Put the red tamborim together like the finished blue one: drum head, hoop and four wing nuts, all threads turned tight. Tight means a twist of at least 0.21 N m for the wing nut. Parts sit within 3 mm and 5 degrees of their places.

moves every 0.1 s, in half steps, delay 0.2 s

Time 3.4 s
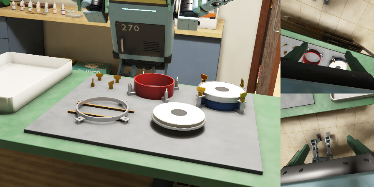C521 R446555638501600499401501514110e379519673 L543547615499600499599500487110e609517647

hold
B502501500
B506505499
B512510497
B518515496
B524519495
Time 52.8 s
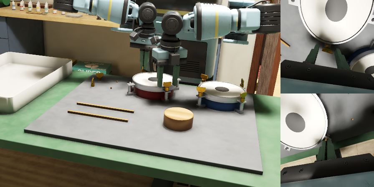C521 R506599578500600501415500553003e429535584 L525599533500600500581500559046e602537535

R502500499498620501500e505478503 L500498500499382498500
R502500499497620503500 L502500499499382498500
R502500499497618503500e508476504 L502500499500382500500e498480504
R502500499498618501500 L502500499500382500500
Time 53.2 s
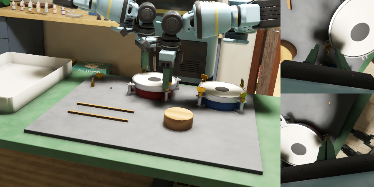C521 R506599578501600500488500599003e429531585 L525599533500600500505500600046e602533536

R500500497498620501500e511476504 L500500500500382500500
R500500497498620501500 L500500500499382498500
R500500497498620501500e508476504 L500500500499382498500e495476509
R500500497498620501500 L500500500500382500500
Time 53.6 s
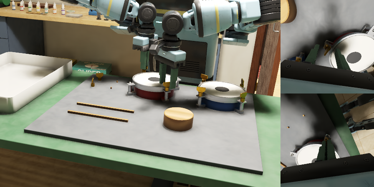C521 R506599578500600500570500571003e431526586 L525599533500600500426500567046e601529537

R500500497498618501500e509474505 L500500500500382500500
R500500497498618501500 L500502500499382498500
R500500497498620501500e511472507 L499500498499382498500e489470515
R500500497498620501500 L499500498500382500500
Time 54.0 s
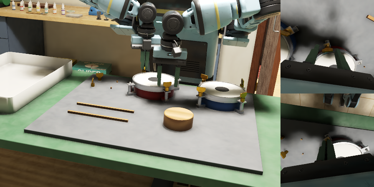C521 R506599578500600500600500490003e432521587 L525599533500600500401500484046e600523539

R500500497498620501500e512470508 L502498499500382500481
R500500497498618501500 L502500499500382500500
R499500498498610501500 L500500500500390500500
R499500498498570501500 L498500501500430500500
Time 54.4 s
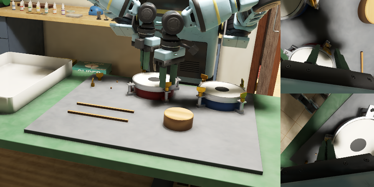C521 R506599578501600500555500416003e434516589 L525599533499600500450500414028e598517542

R499500498500526503500
hold
hold
hold
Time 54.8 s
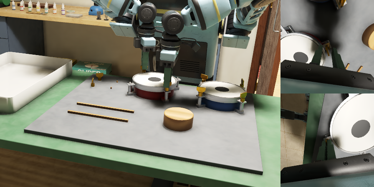C521 R506599578500600500526500403003e435514590 L525599534499600500478500402027e597515544

hold
R499500498498498501540 L500500497502500499472
R499500498498498501540
R500500500501500502534
R501500502501492502500 L500500500498510501500
